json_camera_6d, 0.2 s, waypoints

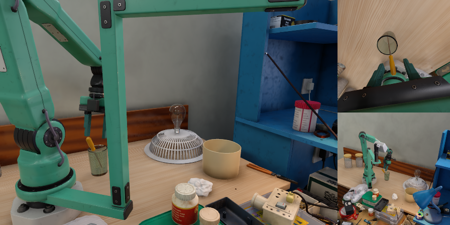R -244 71 708, -9 100 3, 98 10 -16, 52. Camera 396, 0 -97 -23
{"arm": {"position": [-0.244, 0.071, 0.708], "rotation": [0.163, -0.013, 0.987, 0.982, 0.097, -0.161], "gripper": 0.052}}

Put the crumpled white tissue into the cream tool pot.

{"arm": {"position": [-0.201, 0.060, 0.698], "rotation": [0.379, -0.106, 0.919, 0.923, 0.115, -0.367], "gripper": 0.058}}
